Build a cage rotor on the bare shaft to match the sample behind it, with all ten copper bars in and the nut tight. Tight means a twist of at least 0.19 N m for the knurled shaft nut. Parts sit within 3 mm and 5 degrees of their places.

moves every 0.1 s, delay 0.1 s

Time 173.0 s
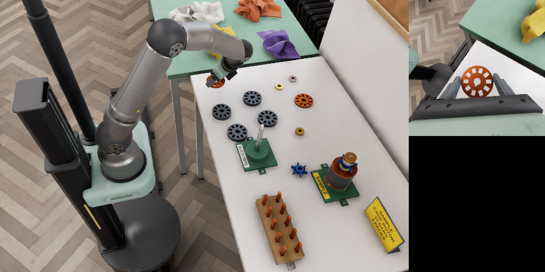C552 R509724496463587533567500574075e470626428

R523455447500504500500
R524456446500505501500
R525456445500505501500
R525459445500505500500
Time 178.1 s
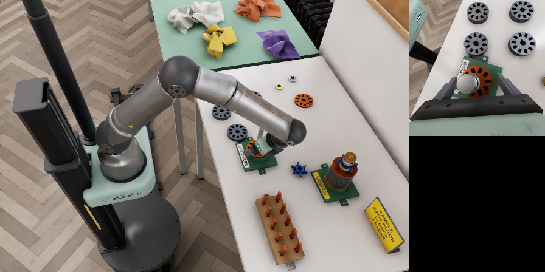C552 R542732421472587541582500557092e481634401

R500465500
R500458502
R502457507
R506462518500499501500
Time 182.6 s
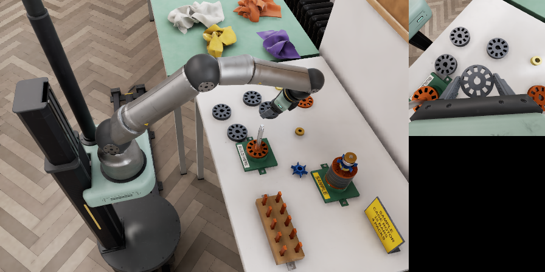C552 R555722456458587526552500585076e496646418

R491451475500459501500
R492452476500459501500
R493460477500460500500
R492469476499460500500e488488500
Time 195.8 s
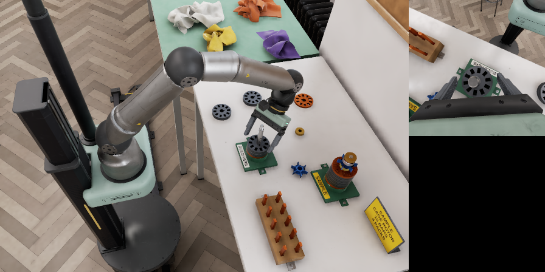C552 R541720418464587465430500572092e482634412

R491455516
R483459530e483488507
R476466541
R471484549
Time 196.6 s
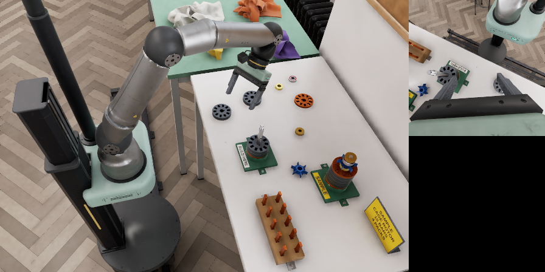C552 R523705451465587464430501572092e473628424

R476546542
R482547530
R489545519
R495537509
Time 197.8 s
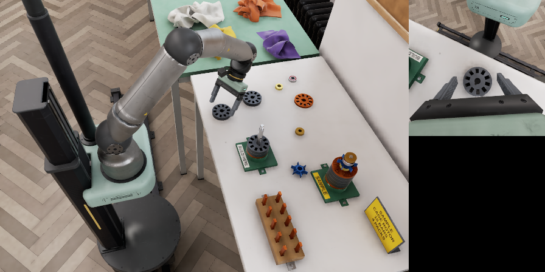C552 R513736468464587465430500572092e483636432

R500509500
R500513500
R500514500
R500510500
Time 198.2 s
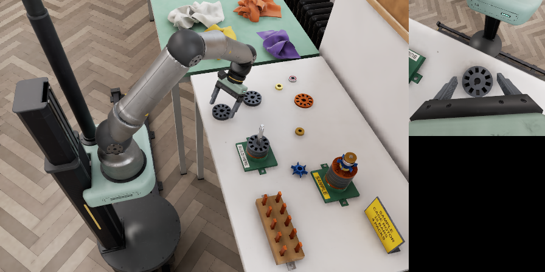C552 R512740468464587465430500572092e485638433

R500504500
hold
R500500500500500500460
R500500500500500500460
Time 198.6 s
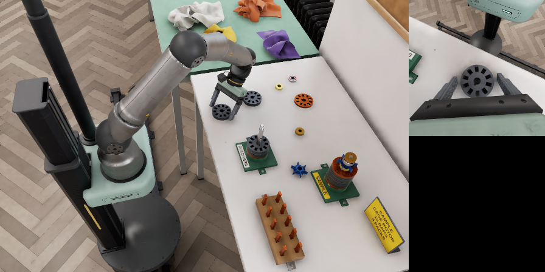C552 R513742468464587465430500572092e486639433

R500500500500500500460
R500500500500500500490
R500500500500500500490
R500500500500500500490
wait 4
R500495500
R501488498500502500500
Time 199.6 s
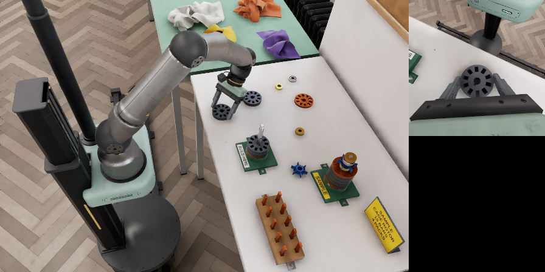C552 R513741468464587465430500572076e485638433

R505474492500507500500
R511461483500514500500
R517454471500525500500
R523452461500534500500
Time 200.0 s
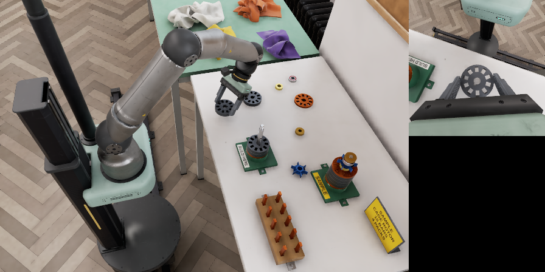C552 R516729463459587472443500582076e482634429

R527452455500539500500
R527451453500540500500
R527452453500540501500
R528454455500539501500
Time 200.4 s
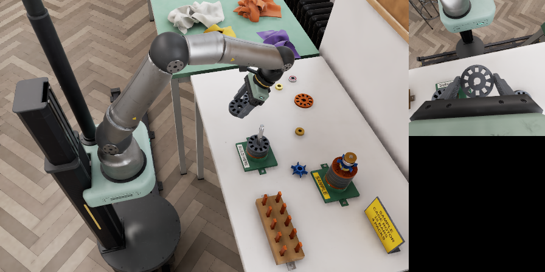C552 R527708443450587500499500600076e475629417

R526462458500536500500
R523472463499532500500
R518487470499526500500
R514500478500520500500
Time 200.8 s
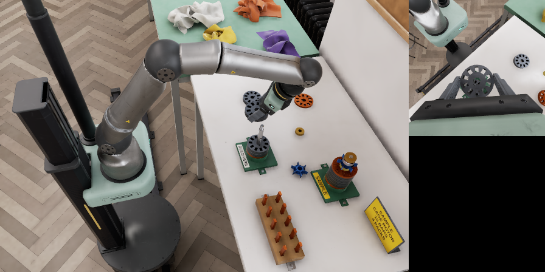C552 R539693424458587526553500585076e474628407

R509507485500513500500
R506510492500507500500
R502509497
R500505499
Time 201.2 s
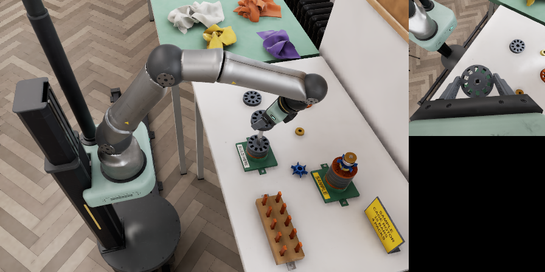C552 R541697420462587532564500577076e475629405

R500503500
R500502500
R500501500
hold
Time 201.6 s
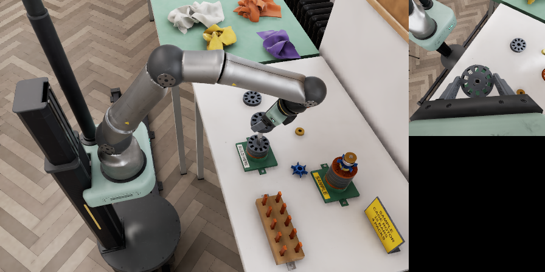C552 R541698420462587532564500577076e475629405

hold
R500504500e501502496
R501509500
R501512499
R500512499
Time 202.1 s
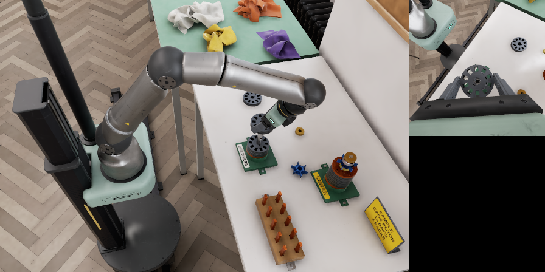C552 R542701420461587532564500577076e476630404

R500513500
R500514500
R500517500
R500519500
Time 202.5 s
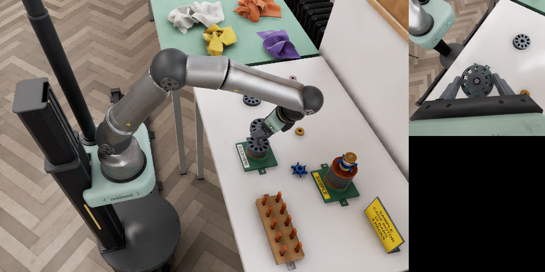C552 R542708420461587532564500577076e478631403

R500518500
R500516500
R500517500
R500519499
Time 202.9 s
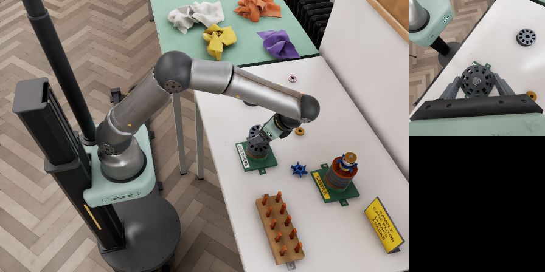C552 R542716420461587532564500577076e480633403

R500518499
R500513500
R500507500
R500503500500500500516
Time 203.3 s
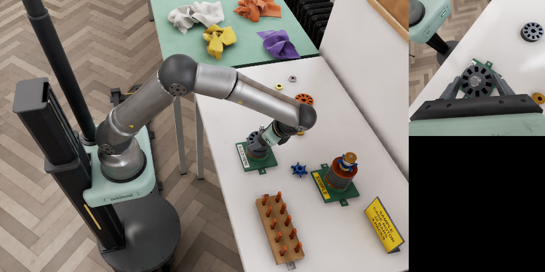C552 R541723420461587532564500577076e482634402

R500501500
hold
hold
hold
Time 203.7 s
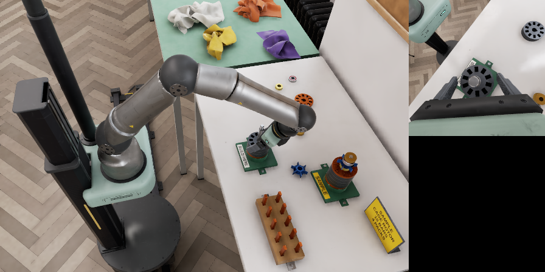C552 R542724420461587532564500577092e482634402

hold
R500496500
R500490500
R500478503
R500467507
R501460519
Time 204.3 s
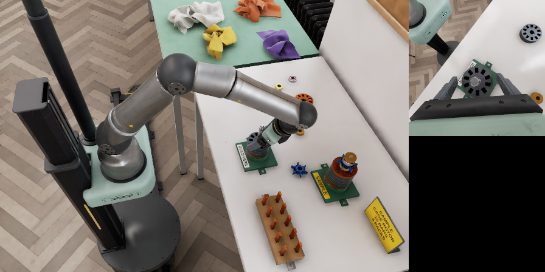C552 R542717421462587532564500577092e479632404

R501461532500499500500
R501470546500497500500
R501483554
R502496559500498501500
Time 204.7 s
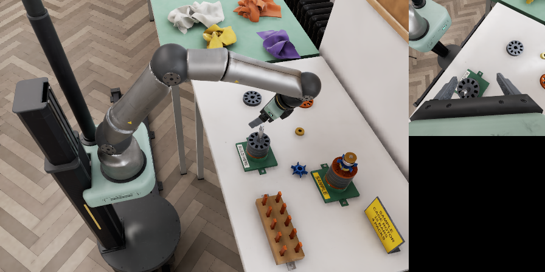C552 R542702437461587531562500579092e478630411

R502506560501497500500
R502521561501497500500
R502532560500498500500
R502541559500498500500
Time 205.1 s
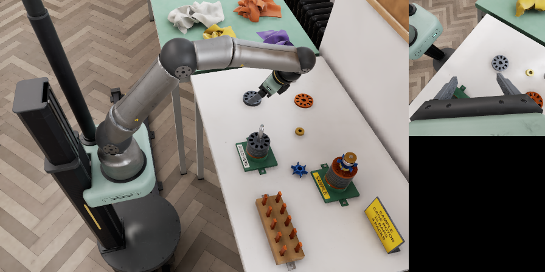C552 R543708463459587529559500581092e485636421

R501544554500498500500e523523522
R501545544501498499500
R501543534501499499500
R501535520
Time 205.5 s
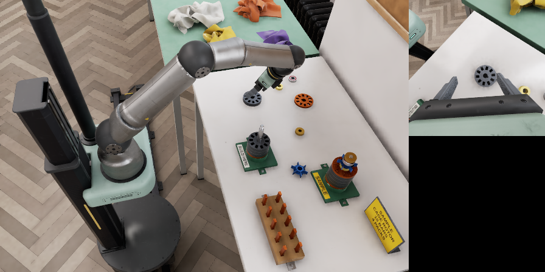C552 R544727485458586528556500583092e494646430

R502525509
R501513502
R500504501500499500500
hold
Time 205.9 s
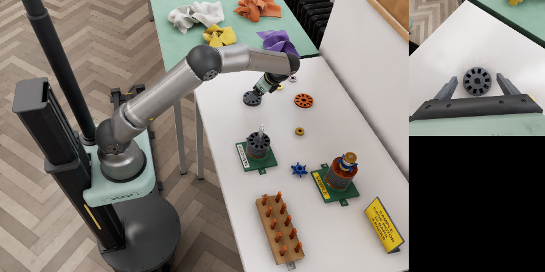C552 R544736489458587528556500583092e496649432

hold
R500500499
hold
R500501500
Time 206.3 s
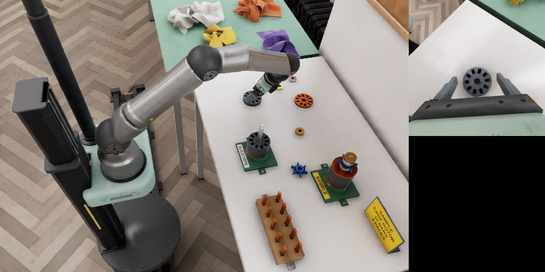C552 R544736489458586528555500583092e496649432

R500504500
R500509499
R500513499
R500515500
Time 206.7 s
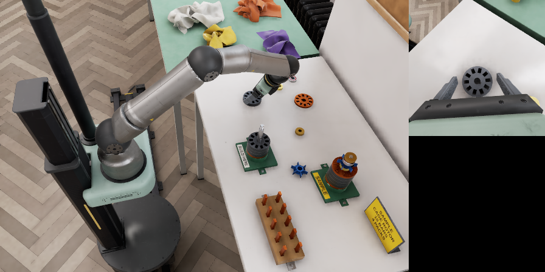C552 R544739489458587528555500583092e497651432

R499510500
hold
R500500500
R501500500500500500460
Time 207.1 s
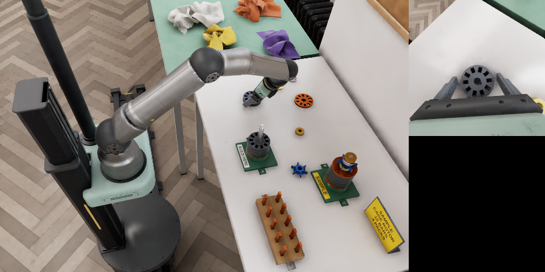C552 R544742489458587528555500583092e498651432

R500500500500500500460
R500500500500500500460
R500500500500500500490
R500500500500500500490
R500500500500500500490
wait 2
R500496500
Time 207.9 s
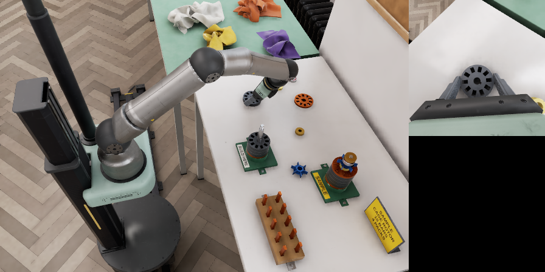C552 R544742489458586528555500583075e498652432

R500489498500502500500
R500475491500507500500
R500463481500514500500
R500454467500524500500
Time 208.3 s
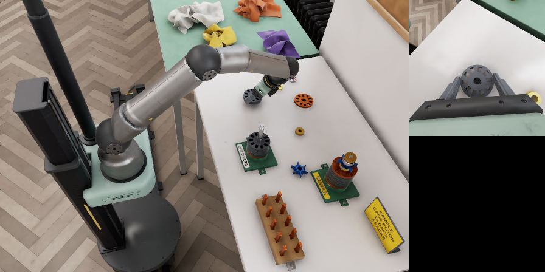C552 R544732485462587532564500577075e493644428

R500451455500533500500
R500450448500537500500
R500452446500538500500
R500453445500540500500
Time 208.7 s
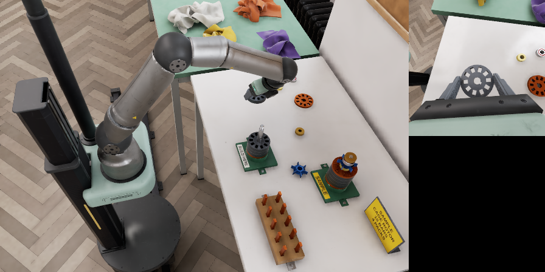C552 R544711463484587547595500532075e472626416

R500453444500540500500
R501460445500539500500
R501469446500538500500
R500482450500535501500
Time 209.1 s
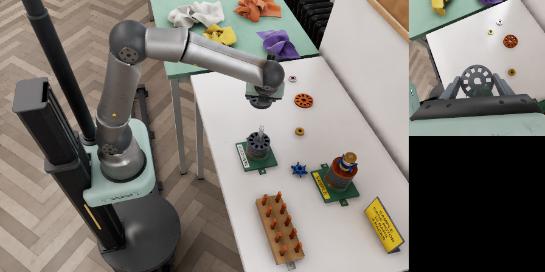C552 R544694439514587548596500472075e449617413

R500493456500531500500
R500501465500524500500
R499503474500518500500
R500508483500512500500
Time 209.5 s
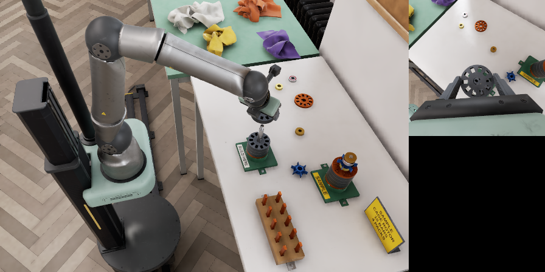C552 R544694423531586539578500437075e440615412

R500510491500506500500
R501508496
R500505498499501500500
R499503499
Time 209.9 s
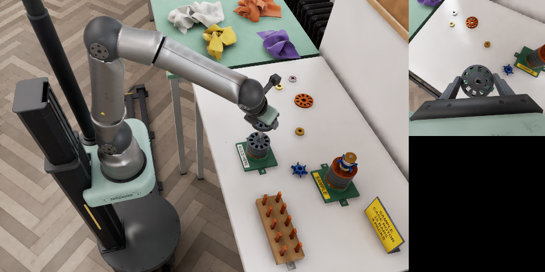C552 R544697420534587537574500433075e440615412

R499502500500500500500
R500501501
hold
hold
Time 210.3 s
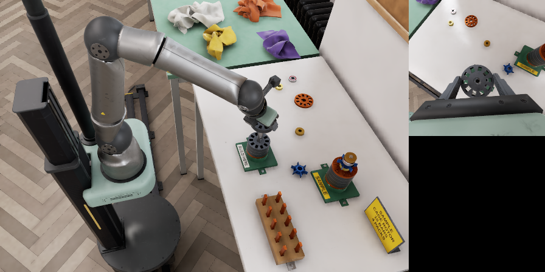C552 R544698420533587537574500433075e441615412

hold
R500503499
R500508499
R500511499
R500511500
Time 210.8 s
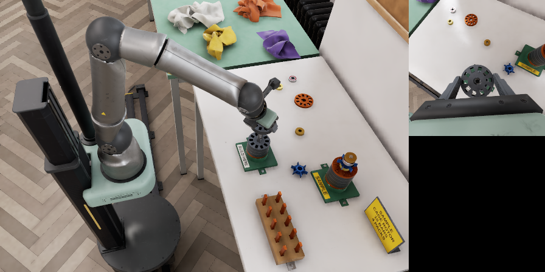C552 R544701420533587537574500433075e441615412

R500512500
R500513500
R500514500
R500516500
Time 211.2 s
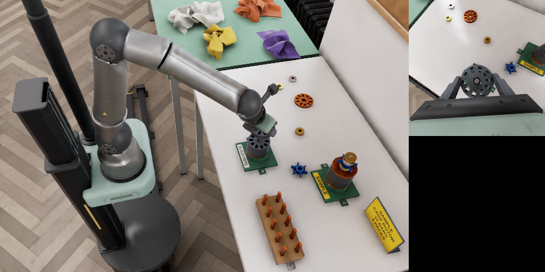C552 R544708420533587537574500433075e445616411

R500515500
R500516500
R500516500
R500515500
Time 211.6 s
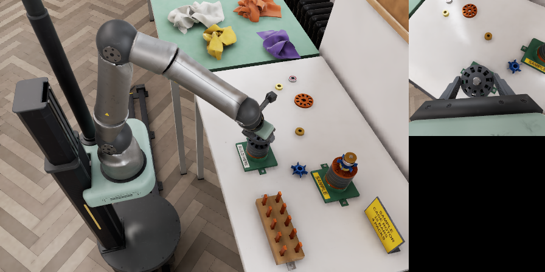C552 R544715420533587537574500433075e448616410

R500512500
R500510501
R500505500
R500503500500499500517
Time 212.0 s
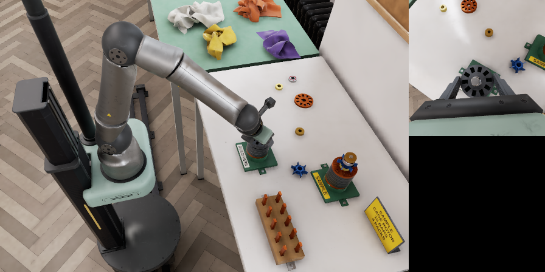C552 R544720420534587537574500433075e451617410

hold
hold
hold
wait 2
R500495500
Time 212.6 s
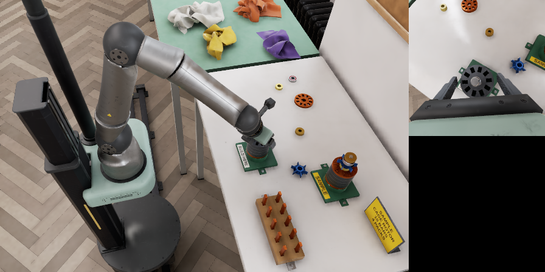C552 R544720420533587537575500433092e451617410

R500490501
R502484503
R505480506
R513485515
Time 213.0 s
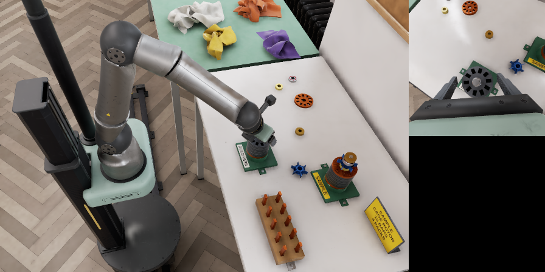C552 R544715421533587537575500433092e448616411

R521493526
R530499537
R536499544500499500500
R539500547
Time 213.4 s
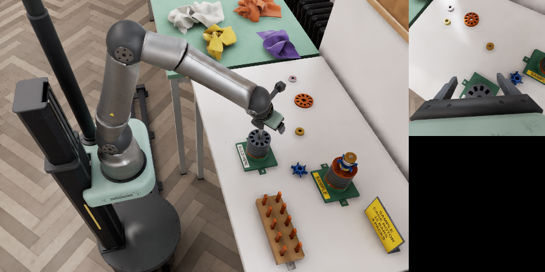C552 R553712431533587537575500433092e454618413

R539500548
R539500549501499499500
R539501548e534521516
R539503548e535524519
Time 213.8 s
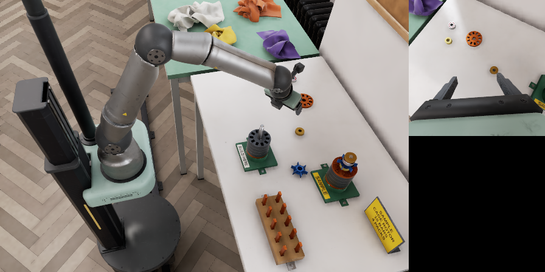C552 R573712455532587538576501435092e473627421

R539508548e536528523
R538521547500499499500
R537534544
R532542538
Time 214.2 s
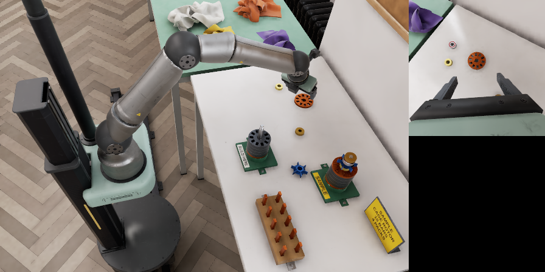C552 R590718475532587538577500436092e490642432

R524544529
R515537517
R507527508
R503514502
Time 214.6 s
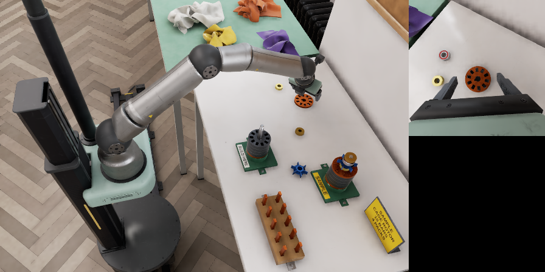C552 R598734486532587538577500436092e498654438

R501505500500499500500
hold
R500500499500500500500
hold
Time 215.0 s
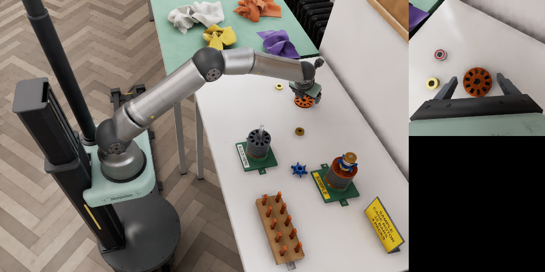C552 R599738487532587539577500436092e499656438

hold
R499504499
R499508499
R500510500
R500511500
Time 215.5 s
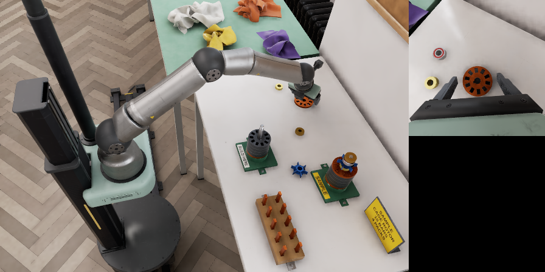C552 R599739486532587539577500436092e500656438

R500508500
hold
hold
R500499500500500500460
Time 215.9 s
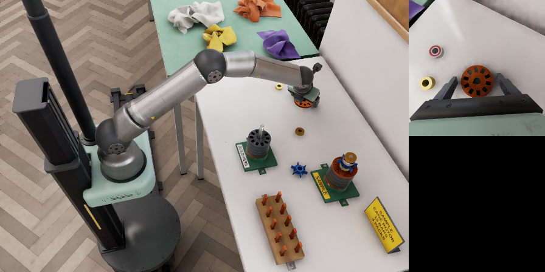C552 R599742487532587539577500436092e500657438

R500500500500500500460
R500500500500500500460
R500500500500500500490
R500500500500500500490
R500500500500500500490
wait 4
R500496500
R499491499500499500500
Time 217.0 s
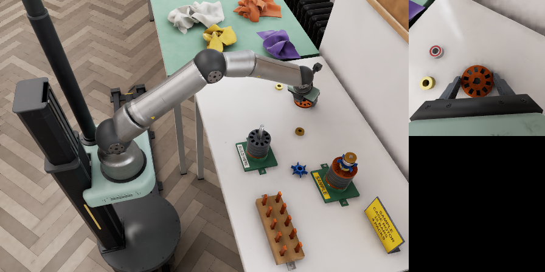C552 R599742487532587539577500436075e500657438

R495477494500495500500
R489466487500489500500
R480458477500479500500
R472456468500470500500
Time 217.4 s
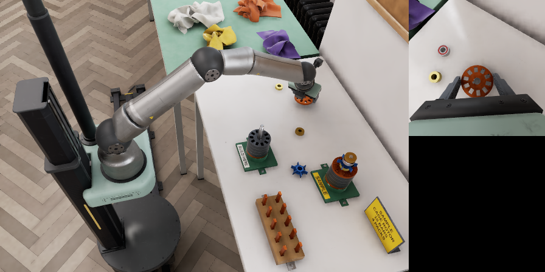C552 R595731483527587542584500446075e497650431

R468454462500465500500
R465454460500462501500
R464454459500461501500
R464455458501461501500
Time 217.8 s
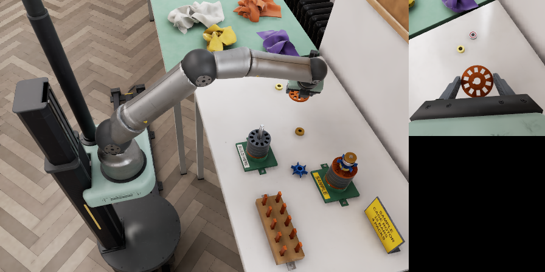C552 R583714469506587549599500489075e493644419

R464458458501462501500
R464464457500462501500
R463475457500461500500
R464487457500461500500e496497485
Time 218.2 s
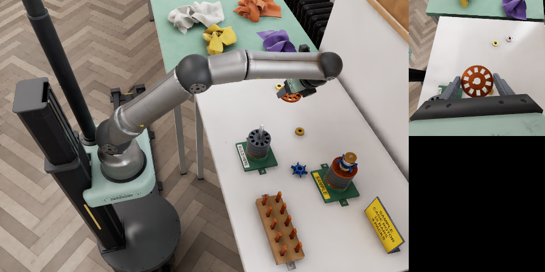C552 R565695448475587543586499552075e490640409

R466495457500462501500e495496486
R467499459500464501500e492493490
R470500464499467501500e489491492
R474500468499472501500e488490494
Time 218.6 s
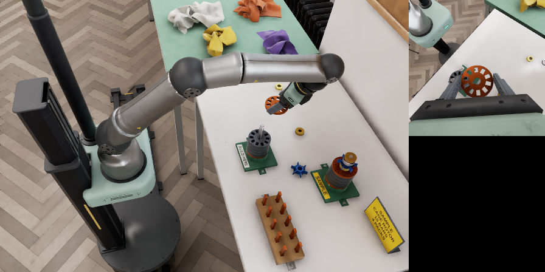C552 R550693430456587523545499589075e486637404

R480502475500478501500
R486505481500483500500
R491508488500489500500
R495510493500494500500
